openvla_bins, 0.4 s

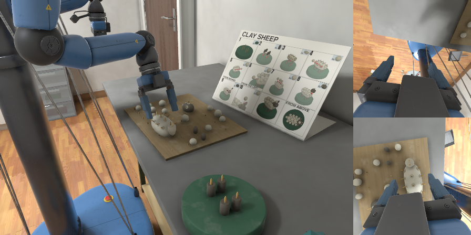R -47 -20 840, 26 96 10, -85 28 -46, 83. L -317 -276 1088, -3 89 45, 39 42 -82, 94. Base. Camera 454, -4 -88 -47

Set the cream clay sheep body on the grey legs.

129 145 137 128 128 128 225 128 128 128 128 128 128 255 128 128 128
